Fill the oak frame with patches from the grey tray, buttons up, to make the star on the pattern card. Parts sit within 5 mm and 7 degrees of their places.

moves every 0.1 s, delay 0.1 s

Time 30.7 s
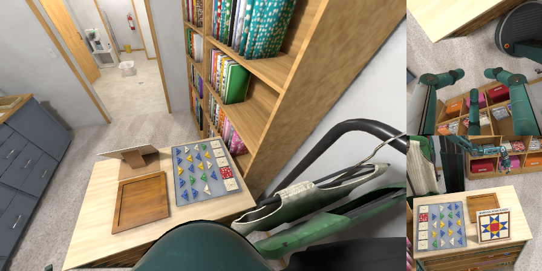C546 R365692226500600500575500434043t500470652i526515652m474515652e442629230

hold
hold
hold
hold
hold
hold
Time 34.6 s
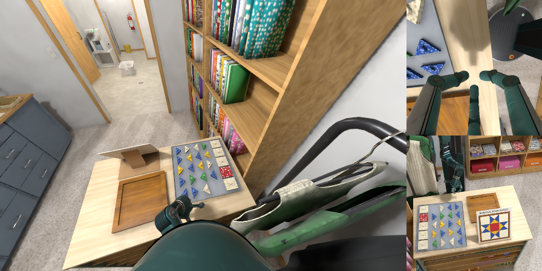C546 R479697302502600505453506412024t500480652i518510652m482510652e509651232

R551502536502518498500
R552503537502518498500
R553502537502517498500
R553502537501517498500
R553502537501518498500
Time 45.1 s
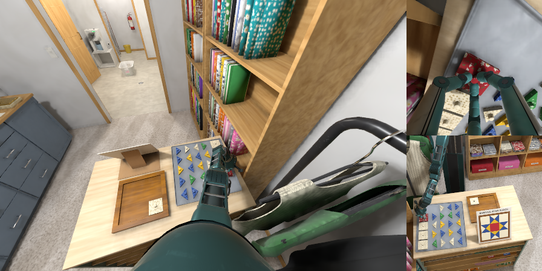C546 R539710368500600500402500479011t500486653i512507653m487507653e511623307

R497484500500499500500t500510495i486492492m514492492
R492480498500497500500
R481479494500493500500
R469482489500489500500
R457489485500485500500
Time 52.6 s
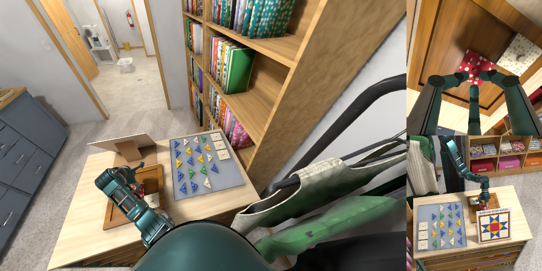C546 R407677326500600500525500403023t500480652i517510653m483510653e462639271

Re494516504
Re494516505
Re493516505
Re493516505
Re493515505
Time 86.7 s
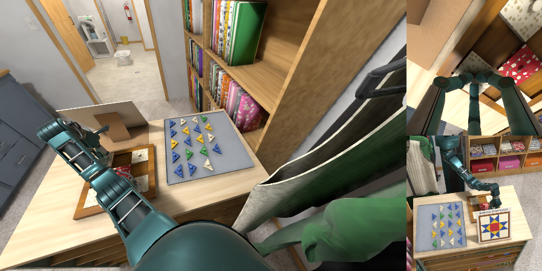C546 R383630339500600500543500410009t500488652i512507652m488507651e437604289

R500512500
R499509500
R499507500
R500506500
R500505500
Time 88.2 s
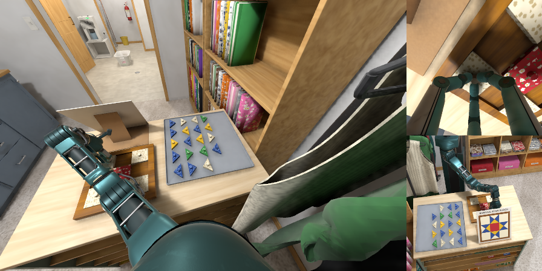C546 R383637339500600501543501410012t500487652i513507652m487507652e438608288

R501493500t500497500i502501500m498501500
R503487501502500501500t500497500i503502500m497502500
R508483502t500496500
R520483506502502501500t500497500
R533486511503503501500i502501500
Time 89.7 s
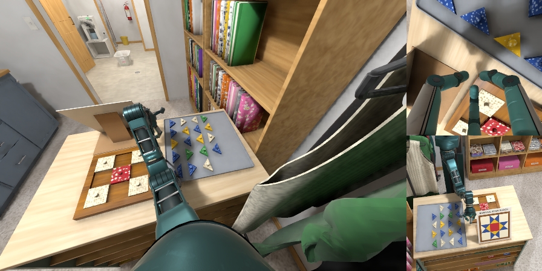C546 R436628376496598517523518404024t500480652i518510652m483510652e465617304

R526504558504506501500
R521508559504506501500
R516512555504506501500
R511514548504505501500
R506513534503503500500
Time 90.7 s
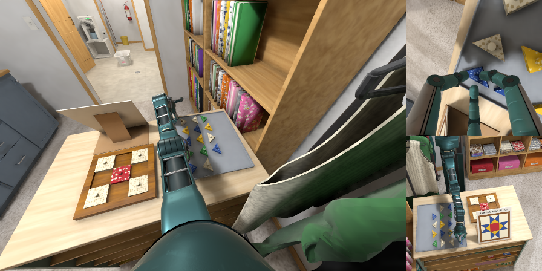C546 R450635415497597526509526404024t500479652i518510652m483510652e473593321

hold
hold
R499507500497500500500t500505500i497498500m504498500
R499513500495500499500t500509500m508496500
R500510501496500499500t500504500i496498500m503498500
R500504500t500504500i496498500m504498500
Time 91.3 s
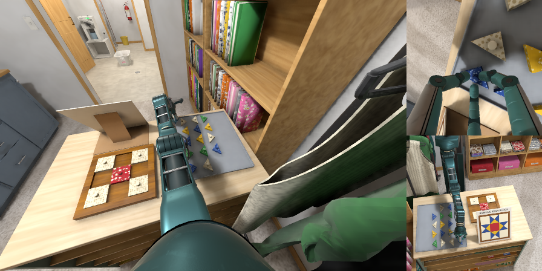C546 R449639414498598522509522403017t500484652i516509652m485508652e473588322

Rt500503500m499501500
R500503500i497498500
R500499500t500502499i498499499m503498499
R500493499t500506497i493496496m509495496
R499485497t500509495i488493493m514492493
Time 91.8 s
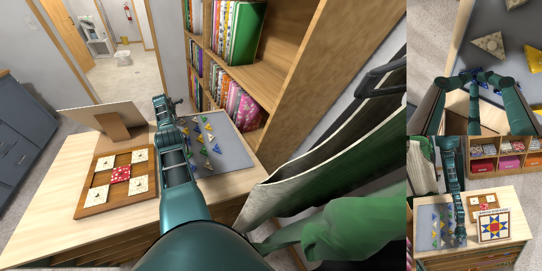C546 R449639414498598521510521403011t500487653i513507652m487508652e473585323

R497479493t500507496i491495495m510494495
R493480480500506500500i491495495
R489483467499513500500t500507496i490494494m510494494
R487487456499517500500t500509495i488494493m512493493
R486490450499518501500t500510495i487493492m513492492
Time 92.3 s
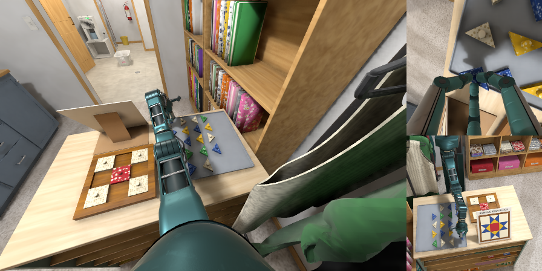C546 R446630406500598521501521402009t500488652i512507651m489506652e469596318

R484495445500518501500
R482498444500517501500i487493493
R478500442499515500500i487493493
R475500441499512499500i487493493
R473500440499508498500i487493493
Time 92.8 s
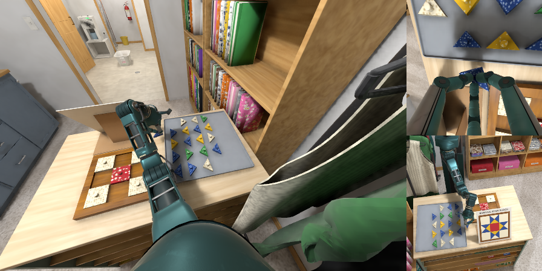C546 R438627378504598521471521407008t500489651i511507651m489506651e459612304

R471501440499505497500t500507496m514492492
R471501440499502496500i487493492
R471501441499498496500i487493492
R472501443499494497500i487493492
R473501445499492498500m514493492
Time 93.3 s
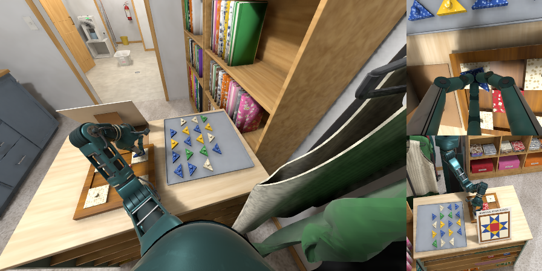C546 R423627346509597521466523409006t500490651i511506651m489506651e448620287

R476502448499488498500i486494492m514493492
R479503450499485499500i486494492m514493492
R482504454500482500500t500506497i486494492m514493492
R485504459500480502500i486494492m514493491
R489505463500479503500i486494492m514493491
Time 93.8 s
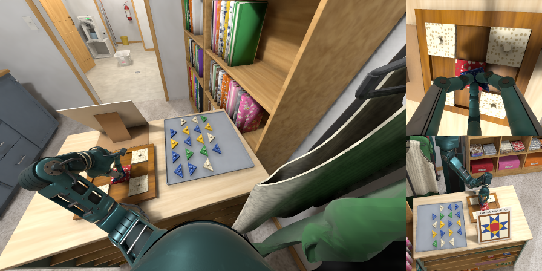C546 R411628319506597523489524403006t500490651i511506651m489506651e444626270

R492505467501478502500i486494492m514493491
R495503478501484501500i486494492m514494492
R498501491500493501500i486494492m514494492
Ri486494492m514494492
Ri486494492m514494492
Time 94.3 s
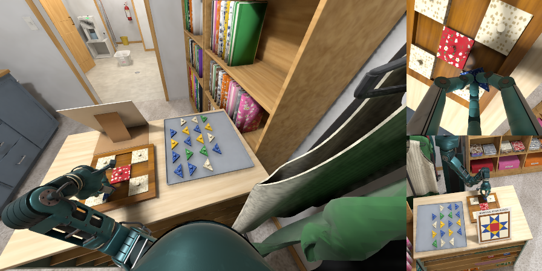C546 R406630305496597525517525405006t500490651i511506651m489506651e447633261

Ri486495492m514494492
R499504500503500500500i485495492m514494492
R499509499507500501500i485495492m515494492
R500511499507500501500i485495492m515494492
R501509500i485495492m515494492
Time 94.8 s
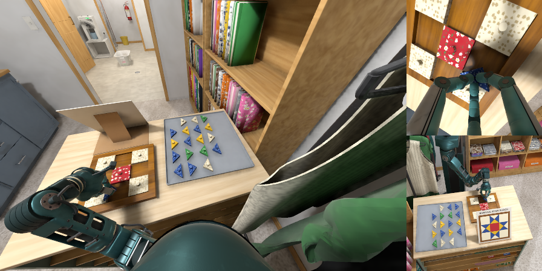C546 R406632305495596529517529406006t500490651i511506651m489506651e449635259

R500508500i485495492m515494491
R499507500i485495492m515494491
R499506500i485495492m515494491
R500504500i485495491m515494491
R500503500i485495491m515495491
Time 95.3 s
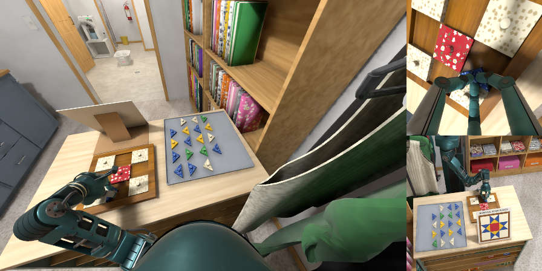C546 R406636305495595532517532407006t500490651i511506651m489506651e453637257

Ri485495491m515495491
R500501500i485495492m515495492
Rt500505498i485495492m515495492
Ri486496493m514495492
Rt500502499i494498497m507498497
R500502500t500500499i501500500m499500500
Rt500499500
R500501500t500498500i501501500m499501500
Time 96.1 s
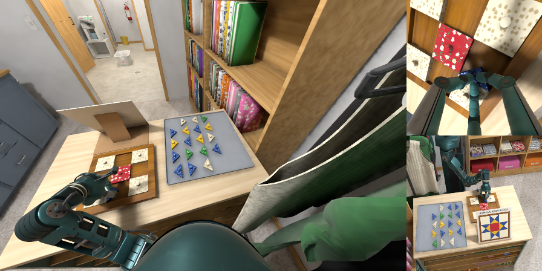C546 R406636305494594532517533407008t500489650i512507651m488507651e453638257

R500499500t500498500i502501500m498501500
R500495501t500496500i503502500m497502500
R500489503t500495501i503502500m497502500
R500485506500501500500t500495501
R498484516499501500500t500496502i502501501m498501501
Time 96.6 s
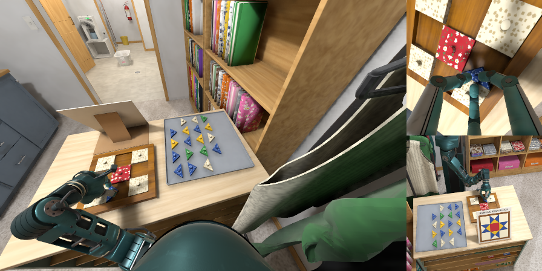C546 R406633305495595532517532407017t500484651i515509651m485509651e451637258

R497486530499501500500t500497501m498501501
R499490545499502500500t500498501
R503495556498502500500t500498500
R508498561498502500500i501500500
R514499562499502500500
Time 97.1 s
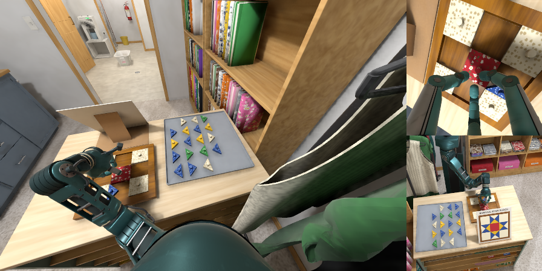C546 R406628327496596529514529405022t500480652i517510652m483510652e447629270

R520499561499503500500
R526500558499503501500
R531500556499502501500
R535500554499502500500
R538499552499502500500
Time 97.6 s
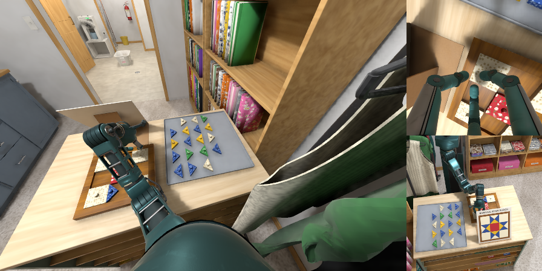C546 R419628358498597526510526404023t500480652i517510652m483510652e453623289

R539500550499502500500
R541500549499503500500
R542500548499503501500
R543499548499502501500
R543500548499502500500
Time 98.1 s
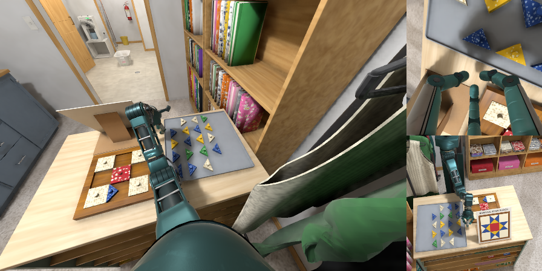C546 R441628385499597523505523403023t500480652i517510652m483510652e465615305

R542502548499503500500
R540506549
R535510546500502500500
R529514541500502500500
R520514532
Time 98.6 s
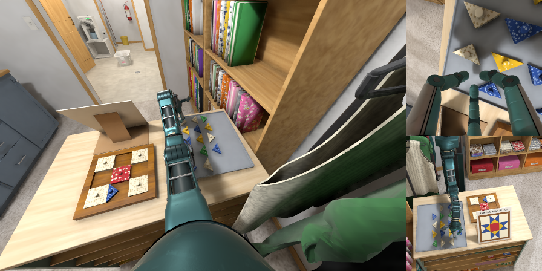C546 R461631410500598520501520402023t500480652i518510652m483510652e477600319

R512511522501501500500
R506507513
hold
hold
R499501500
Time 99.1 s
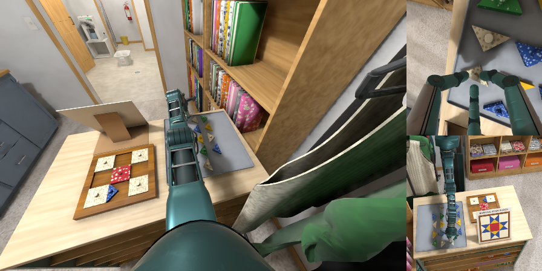C546 R467635418500598520500520402023t500480652i518510652m483510652e481585325

hold
hold
hold
R499499500
hold
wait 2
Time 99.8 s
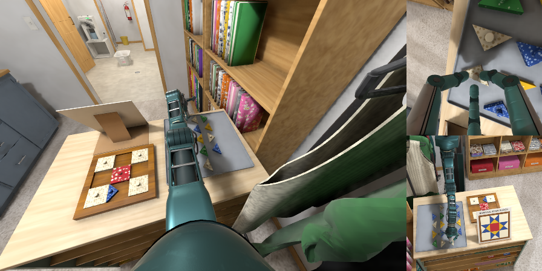C546 R466636418500598520500520402023t500480652i518510652m483510652e481586325

R500507501t500504500i496498500m504498500
R501513501
R501511501t500504500i496498500m504497500
Rt500504500i496498500m504497500
Rt500504500i496498500m499500500
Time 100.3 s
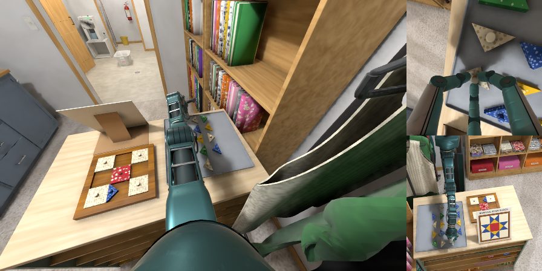C546 R466639419500598521500521402014t500484652i514508652m487507652e481585325

R500503500t500504500i501500500
R500499500t500501499i496498498m504497498
R499494499t500505497i491495495m510494495
R498485498t500509495i485492492m516491492
R495479494t500507496i488493493m512493493
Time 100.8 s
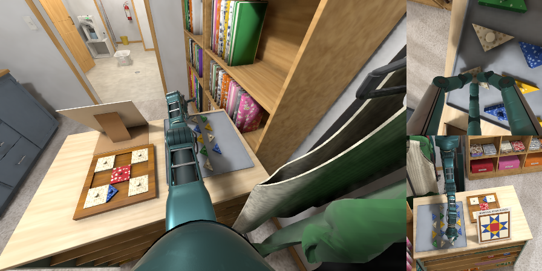C546 R466637418500598520500520402010t500488651i512507652m488507652e481585325

R487478484501499500500t500504497i491495495m509495495
R478482474t500504498
R469490463500499500500t500505497i490494494m511494494
R463495456500498500500t500507497i488493493m512493493
R460499452t500508496i487492492m514492492
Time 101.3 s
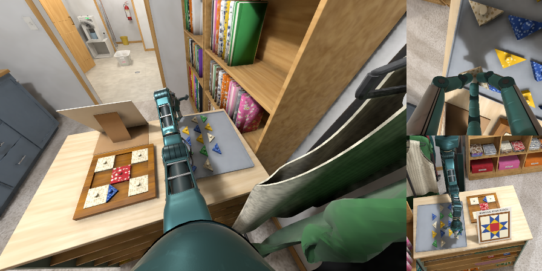C546 R456628405499598522502522402009t500488651i512507652m489507652e476599319

R459500452500498500500i487492492
R459501452i487492492
R459501452499498500500i487492492
R458500451i487492492
R458500451500498499500i487492492
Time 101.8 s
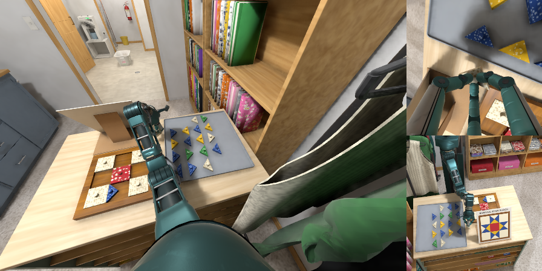C546 R434628380498597523505523403008t500489651i511507652m489506652e464614305

R459500451i487492492
R459501451500498500500i487492492
R459500452i487492492
R459500452500498500500t500507497i487491492
R459500452500498500500t500505498i489493494m512493494
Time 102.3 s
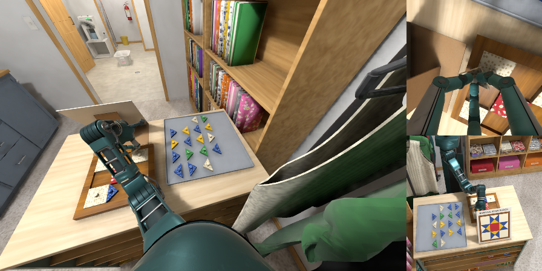C546 R412628354498597524508524403008t500489651i511507651m489506652e452620291

R459500452500498500500t500503499i492494495m509494495
R460501452i492494495
R461502453500498500500i492494495
R464503457i492494495
R469503463500498500500i492493495
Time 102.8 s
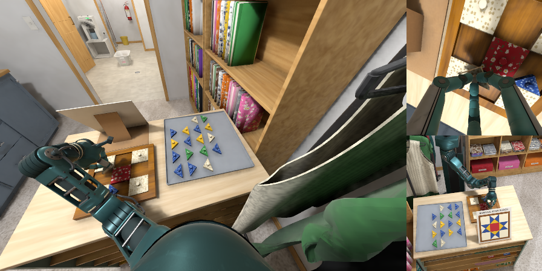C546 R390629328497597525512525404009t500488651i512507652m489506652e440620276

R478503474i492493495
R487503484i492493495
R494501493i492493495m510494494
Ri492493495
R500500501i492493495
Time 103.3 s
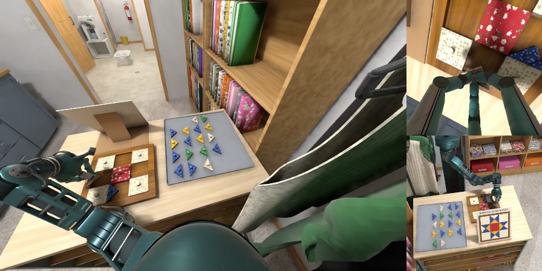C546 R382630318497597525513525404008t500488651i512507652m489506652e435618268

Ri492493495
Ri492493495
Ri492493495
R501500500i492493495
Ri492493495
Ri492493495
Ri492492495
Ri492492495
Ri492492495
R500503500i492492495
R501508500499499501500i492492495
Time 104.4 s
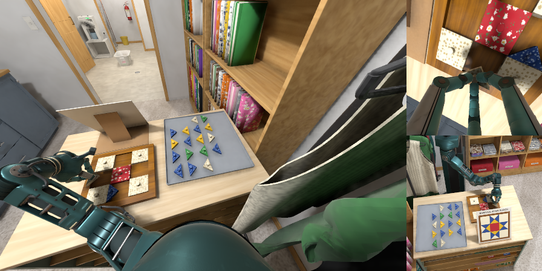C546 R382630318497597525513525404008t500488651i512507652m489506652e435618268

R501511500i492492495
R501510500500500501500i492492495
R500508500i492492495
R499507500i492492495
R499506500i492492495
